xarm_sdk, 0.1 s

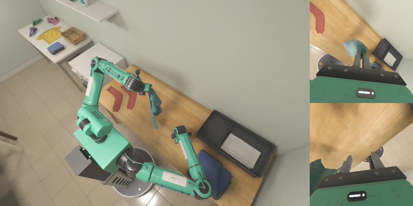R 438 -283 204, -9 15 -98, -61 -79 -7, 60. L 476 -21 619, 50 0 -87, 44 -86 25, 6. Base. Camera 99 -501 1415, 35 41 -84, 66 -74 -8
right.set_servo_cartesian([437.8, -283.3, 204.1, -175.8, 9.3, -36.9])
right.set_gripper_position(464)
left.set_servo_cartesian([476.1, -21.5, 619.0, 163.9, -25.3, 34.2])
left.set_gripper_position(49)
base.move(0.0, 0.0, 0.0)

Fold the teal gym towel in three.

right.set_servo_cartesian([437.4, -272.6, 200.7, -173.4, 15.2, -40.9])
left.set_servo_cartesian([475.8, -21.1, 619.2, 163.9, -25.3, 34.3])
left.set_gripper_position(57)
base.move(0.0, -0.1, 0.0)
